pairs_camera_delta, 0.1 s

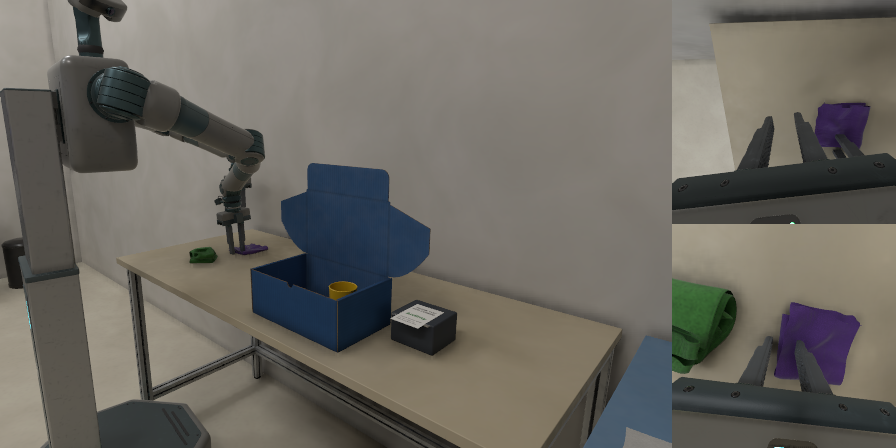R -402 105 1815, 4 96 27, 70 -22 68, 38. L -429 -46 1969, 0 97 23, 80 14 -58, 34. Base. Camera 528, 0 -97 -23

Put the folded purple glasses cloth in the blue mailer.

R: position x=+0 y=+3 z=+1 | L: position x=+0 y=+0 z=+0 | base forward=+0 left=+0 turn_left=+0.0
